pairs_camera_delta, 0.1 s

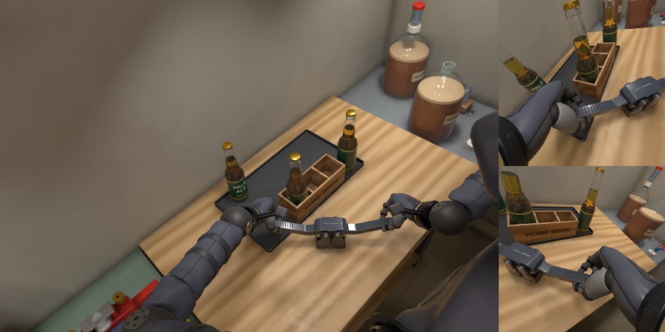R 362 150 952, -23 63 74, 6 -75 66, 8, tips 16 30 124, 17 61 125, 7 45 62, -10 43 56, -22 41 51. L 81 162 991, 47 60 65, -6 75 -66, 8, tips 15 -30 124, 16 -61 125, 6 -45 63, -11 -42 56, -22 -41 51. Camera 944, -13 -66 -74

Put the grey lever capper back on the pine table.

R: position x=+5 y=+11 z=+12 rotation rx=-0.4 ry=+0.5 rz=+0.0 grip=-8 thumb thumb_x=+3 thumb_y=+34 thumb_z=-15 index index_x=+4 index_y=-31 index_z=-16 middle middle_x=+0 middle_y=-1 middle_z=+1 ring ring_x=+0 ring_y=+0 ring_z=+0 little little_x=+1 little_y=-1 little_z=+1 | L: position x=+2 y=+11 z=+13 rotation rx=+0.0 ry=-0.2 rz=+0.1 grip=-8 thumb thumb_x=+3 thumb_y=-32 thumb_z=-14 index index_x=+6 index_y=+32 index_z=-17 middle middle_x=+0 middle_y=+0 middle_z=+0 ring ring_x=+0 ring_y=+0 ring_z=+0 little little_x=+1 little_y=+1 little_z=+1
